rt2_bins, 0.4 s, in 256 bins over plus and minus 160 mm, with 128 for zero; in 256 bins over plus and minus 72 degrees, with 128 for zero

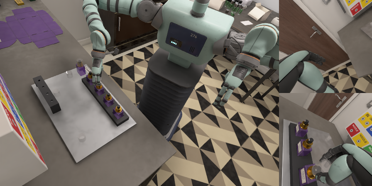R 444 -273 120, 1 3 -100, 94 33 2, 22, tips 11 20 104, 21 55 105, 4 55 105. L 414 227 355, 0 0 -100, -100 0 0, 81, tips 13 10 103, 18 -89 104, 3 -90 105. Base. Camera 905 119 784, -60 -22 -77, -49 86 14

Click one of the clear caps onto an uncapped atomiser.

0 112 85 141 128 128 128 229 127 122 132 128 131 130 128 130 129 128 128 128 128 128 128 0 128 128 128 128 128 128 128 128 128 128 128 128
